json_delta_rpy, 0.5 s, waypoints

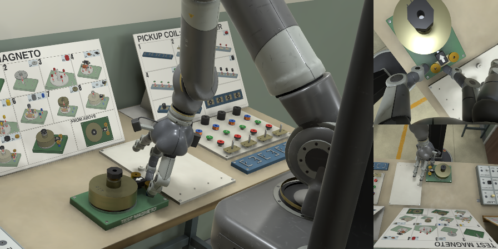R 514 -43 48, 20 17 -96, 82 -57 7, 32, tips 0 -28 176, 30 125 157, 0 28 178, -30 124 157. Camera -413 871 778, 62 -67 -40, -70 -71 11

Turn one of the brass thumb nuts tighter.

{"arm": {"position": {"x": 1.0, "y": 4.0, "z": 0.4}, "rotation": {"roll": 0.5, "pitch": -0.1, "yaw": -0.1}, "grip": 0.13, "thumb": {"thumb_x": 0.0, "thumb_y": 6.0, "thumb_z": 0.0}, "index": {"index_x": 0.0, "index_y": -0.1, "index_z": 0.1}, "middle": {"middle_x": 0.0, "middle_y": -7.6, "middle_z": -0.3}, "ring": {"ring_x": 0.0, "ring_y": -0.1, "ring_z": -0.1}}}
